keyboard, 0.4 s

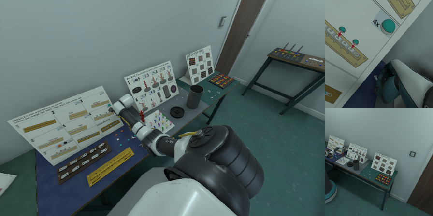R -285 649 548, 0 100 0, -61 0 79, 0, tips 18 38 107, 19 53 108, 6 44 68, -10 42 60, -22 40 54. Base. Head -48 47. Camera 664, 0 74 68, 100 -1 0

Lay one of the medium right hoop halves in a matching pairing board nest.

> r33 q4
